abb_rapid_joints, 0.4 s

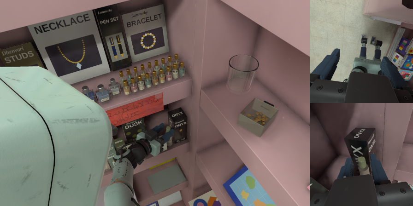R joints -74 35 -83 109 -84 46 124, 424 -353 1051, 45 -85 -26, -88 -47 1, 40. L joints -26 10 5 55 -25 114 18, 312 173 1183, 0 0 -100, 0 -100 0, 94. Torso joints 249. Camera -113 -154 1803, 66 -21 -72, -38 -92 -8
T_ROB_R: MoveAbsJ [-73.9,34.8,-83.4,109.0,-84.0,46.2,123.7], vmax, fine, tool0;
T_ROB_R: g_MoveTo 40.0;
T_ROB_L: MoveAbsJ [-25.9,10.2,4.7,55.1,-25.3,114.3,18.3], vmax, fine, tool0;
T_ROB_L: g_MoveTo 94.0;
Set_torso [248.6];

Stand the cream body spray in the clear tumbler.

T_ROB_R: MoveAbsJ [-72.8,34.7,-83.0,108.9,-85.0,45.5,124.9], vmax, fine, tool0;
T_ROB_L: MoveAbsJ [-25.9,10.2,4.7,55.2,-25.3,114.2,18.3], vmax, fine, tool0;
